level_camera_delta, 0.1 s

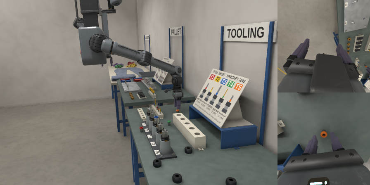R 280 561 1691, 0 100 0, -17 0 99, 45. L -352 281 2352, 0 100 0, 97 0 -26, 94. Base. Camera 1446, -1 25 97, 100 5 0

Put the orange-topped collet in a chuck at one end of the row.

R501501499500500500500 L500500500500500500500 B500500500
